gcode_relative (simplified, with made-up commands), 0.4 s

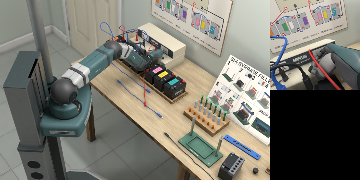R 468 724 870, -8 90 -42, 97 17 19, 0, tips 22 37 105, 18 57 107, 7 45 63. Base. Camera 400 -1094 2226, -2 73 -68, 100 5 2

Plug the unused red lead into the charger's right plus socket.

G91 G1 X0.8 Y2.2 Z13.7 A0.4 B-0.6 C-0.2 S4.3
M100 (thumb) 1.1 -19.4 9.3
M100 (index) -5.0 20.8 9.6
